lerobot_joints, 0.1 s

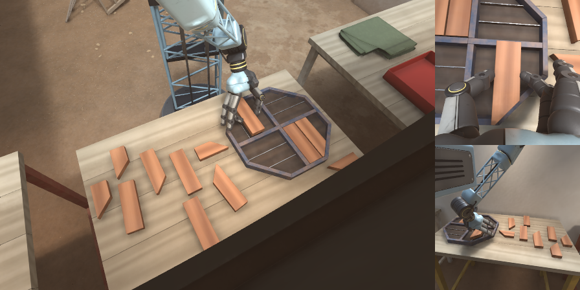R joints 15 84 25 135 7 -70 52, 488 140 863, 56 14 -82, 25 -97 1, 49, tips 0 -37 176, 30 99 175, 0 35 178, -30 99 175. Torso joints 787. Base. Camera 983 -105 1586, -47 12 -88, 22 97 1
{"j1.pos": 14.9, "j2.pos": 84.0, "j3.pos": 25.2, "j4.pos": 135.4, "j5.pos": 7.4, "j6.pos": -70.3, "j7.pos": 52.0, "grip.pos": 32, "thumb_x.pos": 0.0, "thumb_y.pos": -37.5, "thumb_z.pos": 175.6, "index_x.pos": 30.3, "index_y.pos": 99.2, "index_z.pos": 174.9, "middle_x.pos": 0.0, "middle_y.pos": 34.9, "middle_z.pos": 177.8, "ring_x.pos": -30.3, "ring_y.pos": 99.3, "ring_z.pos": 174.9, "t1.pos": 786.9, "forward.pos": 0.0, "left.pos": 0.0, "turn_left.pos": 0.0}

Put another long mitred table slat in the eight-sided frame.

{"j1.pos": 14.8, "j2.pos": 84.4, "j3.pos": 25.0, "j4.pos": 134.9, "j5.pos": 7.2, "j6.pos": -70.2, "j7.pos": 52.0, "grip.pos": 22, "thumb_x.pos": 0.0, "thumb_y.pos": -9.9, "thumb_z.pos": 166.8, "index_x.pos": 30.3, "index_y.pos": 99.1, "index_z.pos": 175.1, "middle_x.pos": 0.0, "middle_y.pos": -5.2, "middle_z.pos": 161.9, "ring_x.pos": -30.3, "ring_y.pos": 99.1, "ring_z.pos": 175.0, "t1.pos": 786.9, "forward.pos": 0.1, "left.pos": 0.0, "turn_left.pos": 0.0}
